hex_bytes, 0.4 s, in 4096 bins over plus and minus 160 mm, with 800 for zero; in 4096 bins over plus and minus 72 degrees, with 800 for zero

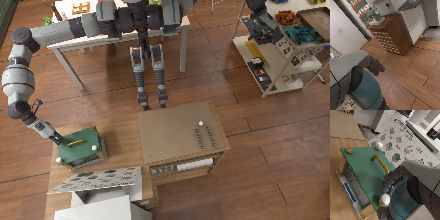R -686 1026 444, -1 100 0, 77 1 -64, 33, tips 21 31 153, 33 84 154, 9 85 154. L 573 801 979, 1 100 0, -96 1 27, 119, tips 22 14 152, 30 -130 154, 6 -130 154. Base. Camera 1210, -3 86 52, 100 4 0

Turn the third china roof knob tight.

8068097FE8068003A5B7C800800800800800800800800800800800800800800800000800800800800800800800800800800800800
